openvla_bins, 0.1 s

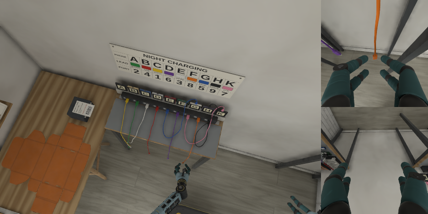R 657 446 1082, 16 -24 96, -96 -26 9, 112, tips 19 -66 131, 19 66 131, -19 66 131, -19 -66 131. L 152 419 1673, 10 -48 87, 99 15 -3, 26, tips 19 21 131, 19 -21 131, -19 -21 131, -19 21 131. Base. Camera 2227, 0 -33 -94

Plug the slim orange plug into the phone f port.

128 128 128 128 128 128 255 128 128 128 128 128 128 128 128 128 128 128 128 129 126 132 131 127 125 59 128 128 128 128 128 128 128 128 128 128 128 128 128 128 128
